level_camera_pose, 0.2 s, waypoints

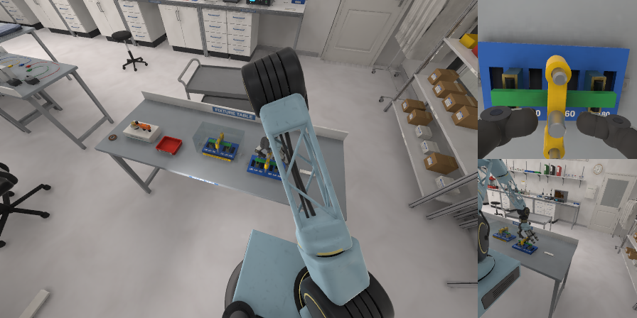R 181 849 628, 5 100 -1, 95 -5 -30, 36, tips 0 -31 158, 30 124 157, 0 29 160, -30 124 158. Base. Camera 963, 0 81 59, 100 0 0
R545712407505600499595495470036t500500500i500500500m500500500r500500500 B500500500

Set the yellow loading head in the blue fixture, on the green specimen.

R546692410505600499595495470037t500499500m500500499r500501500
